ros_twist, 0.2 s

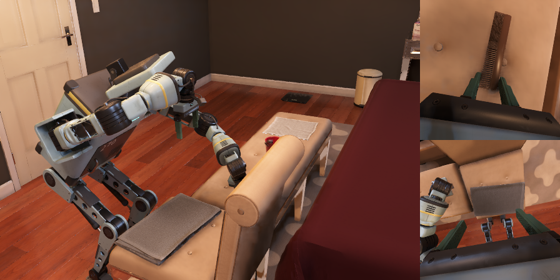R 518 -11 931, 0 0 -100, 0 -100 0, 110. L 620 301 484, 0 42 -91, 100 0 0, 39. Camera 1291 -1218 1546, -44 79 -42, 88 47 -4

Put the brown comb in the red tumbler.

right_twist: {linear: {x: 0.000, y: 0.000, z: 0.000}, angular: {x: 0.00, y: 0.00, z: 0.00}}
right_gripper: {position: 0.110}
left_twist: {linear: {x: 0.000, y: 0.000, z: 0.000}, angular: {x: 0.00, y: 0.00, z: 0.00}}
left_gripper: {position: 0.031}
